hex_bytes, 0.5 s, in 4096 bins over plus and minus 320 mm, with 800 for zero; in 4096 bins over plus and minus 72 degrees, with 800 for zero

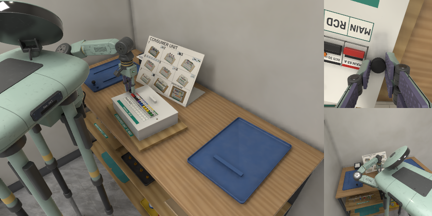R -196 709 1053, 0 100 0, -74 0 68, 23. Base. Camera 829, -2 63 78, 100 4 0

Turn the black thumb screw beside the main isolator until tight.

8018008027F98021FAC26800800800
